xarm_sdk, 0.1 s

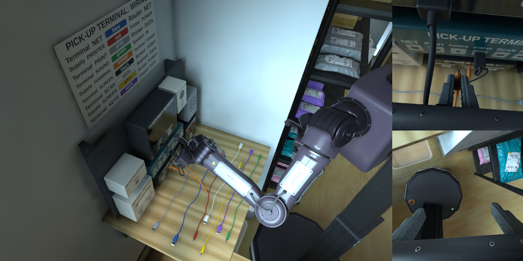R 263 -20 109, 2 -17 -99, 35 -92 16, 110. L 458 551 176, 48 32 -82, 56 -83 0, 11. Base. Camera -181 835 1110, 59 -35 -73, -51 -86 0
right.set_servo_cartesian([263.4, -20.0, 109.3, 170.6, 2.3, 20.6])
right.set_gripper_position(850)
left.set_servo_cartesian([458.5, 551.1, 175.7, -179.9, -35.1, 33.8])
left.set_gripper_position(82)
base.move(0.0, 0.0, 0.0)

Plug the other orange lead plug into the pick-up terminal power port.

right.set_servo_cartesian([262.9, -20.0, 109.4, 170.7, 2.3, 20.6])
left.set_servo_cartesian([466.6, 556.2, 174.4, -180.1, -35.3, 33.9])
left.set_gripper_position(0)
